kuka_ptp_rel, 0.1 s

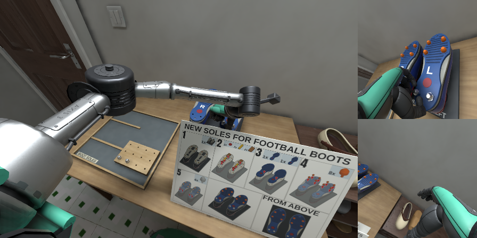R joints -2 128 37 88 117 -78 21, 481 -335 551, 0 0 -100, 100 0 0, 96, tips 15 -12 123, 21 106 124, 4 106 125, -13 107 122, -28 104 102. L joints 90 15 -97 88 50 -93 110, 544 8 133, 0 -2 -100, -83 -56 1, 15, tips 18 -26 107, 17 -68 108, 6 -43 74, -10 -40 66, -21 -39 59. Torso joints 258. Base. Head 20 39. Camera 128 29 553, 66 27 -71, 34 -94 -4

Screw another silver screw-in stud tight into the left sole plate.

R: PTP_REL {A1 -0.08, A2 0.09, A3 0.03, A4 -0.07, A5 0.04, A6 0.02, A7 0.00}
L: PTP_REL {A1 -0.26, A2 -0.97, A3 0.39, A4 -1.44, A5 0.40, A6 -1.49, A7 1.43}
L: GRIP(7.4)
